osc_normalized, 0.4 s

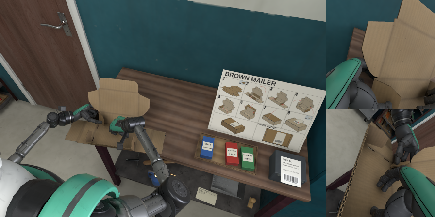R 462 -6 798, 18 1 -98, 11 99 3, 40, tips 14 22 124, 23 78 125, 7 75 125, -10 41 64, -22 40 58. L 515 120 821, 15 -88 -44, -99 -16 0, 45, tips 14 -16 124, 24 -76 125, 6 -75 125, -10 -40 66, -22 -39 60. Base. Camera -8 -387 1737, 58 21 -79, 33 -95 -1

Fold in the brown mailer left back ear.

[0.000, 0.000, 0.000, 0.000, 0.000, 0.000, 0.11, 0.000, 0.000, 0.000, 0.000, 0.000, 0.000, 0.000, 0.000, 0.000, 0.000, -0.001, 0.008, 0.002, -0.002, 0.007, 0.077, -0.033, -0.003, -0.006, 0.003, -0.001, 0.11, 0.003, -0.007, 0.004, 0.001, 0.006, -0.001, 0.000, 0.000, 0.000, 0.000, 0.000, 0.000, 0.000, 0.000, 0.000, 0.000, 0.000, 0.000]
